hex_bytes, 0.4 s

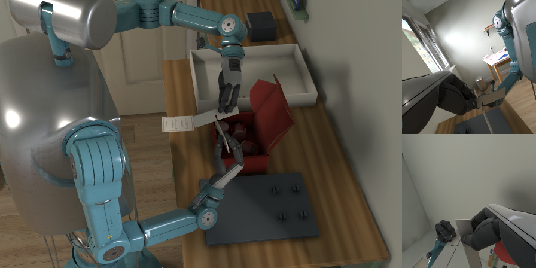R 76 981 898, -21 -66 72, 98 -17 13, 0, tips 15 39 124, 20 53 125, 5 52 125. L 71 918 958, -21 91 -37, -27 31 91, 0, tips 16 -40 124, 22 -52 126, 5 -54 125. Base. Camera 2049, 1 73 68, 100 -1 0

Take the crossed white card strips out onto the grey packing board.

800800800800800800FFF8008008008008008008008008007C38008647DC8047F5FFF800800800800800800800800800800800800
